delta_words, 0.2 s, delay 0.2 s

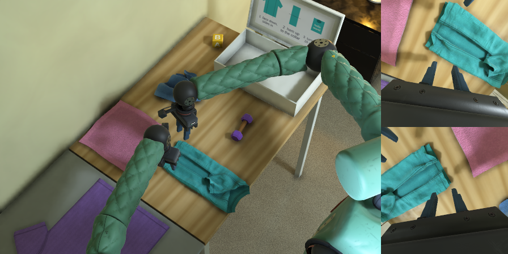R -93 1594 1108, -9 99 -10, -55 3 83, 36. L -146 1591 967, 9 99 11, 93 -4 -38, 37. Base. Camera 1670, -3 81 58, 100 4 0

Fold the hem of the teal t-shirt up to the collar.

R left 3 down 9 near 9 ccw 15 tipleft 2 L left 13 down 9 away 41 tipaway 3 cw 14 tipleft 1
